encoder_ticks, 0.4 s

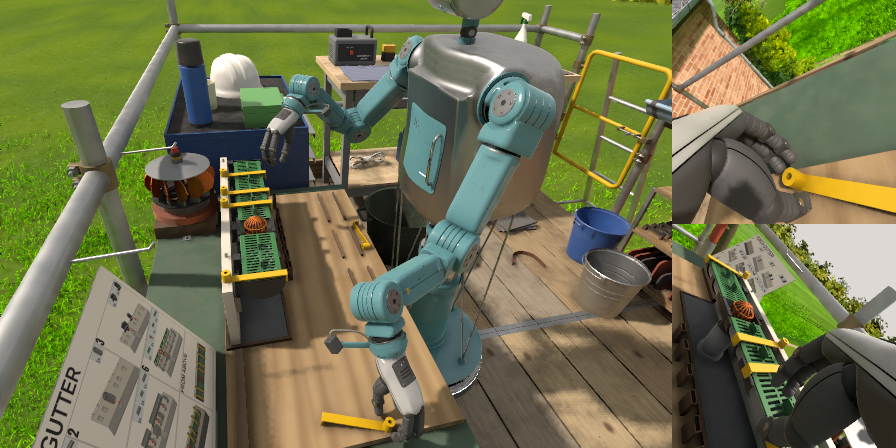R joints 33 23 -17 118 44 -80 -6, 508 -127 975, 19 17 -97, 72 65 26, 33, tips 15 23 124, 24 71 126, 6 71 125. L joints 29 11 32 80 -34 -94 78, 415 558 787, 11 -3 -99, 43 -90 8, 33, tips 15 -23 125, 24 -71 126, 6 -71 125. Torso joints 313. Base. Camera 623 889 1456, -23 -79 -57, -97 26 4
2421,2310,1851,3386,2554,1142,1981,33,15,23,124,24,71,126,6,71,125,2374,2168,2412,2963,1656,983,2939,33,15,-23,125,24,-71,126,6,-71,125,313,0,0,2048

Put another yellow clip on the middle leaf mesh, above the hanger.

2421,2310,1851,3386,2554,1142,1981,33,15,23,124,24,71,126,6,71,125,2375,2169,2412,2958,1656,986,2940,14,15,-33,125,24,-60,126,6,-61,126,313,0,0,2048
